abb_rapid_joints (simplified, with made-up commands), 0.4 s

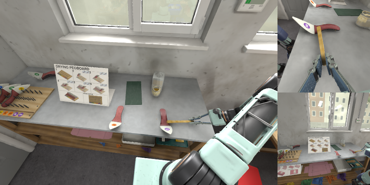R joints 47 68 -2 84 38 71 -1, 407 -194 31, 8 76 -65, 95 13 27, 13. Torso joints 410. Base. Head 6 49. Camera -2 143 764, 66 7 -75, 10 -99 0
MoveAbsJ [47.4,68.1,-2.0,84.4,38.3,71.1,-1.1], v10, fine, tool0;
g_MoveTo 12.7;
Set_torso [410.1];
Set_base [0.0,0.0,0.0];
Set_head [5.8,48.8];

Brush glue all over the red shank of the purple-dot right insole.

MoveAbsJ [46.6,66.3,-1.2,88.9,39.2,68.3,-1.9], v60, fine, tool0;
g_MoveTo 9.2;
Set_base [0.0,0.1,0.0];
Set_head [5.6,48.7];
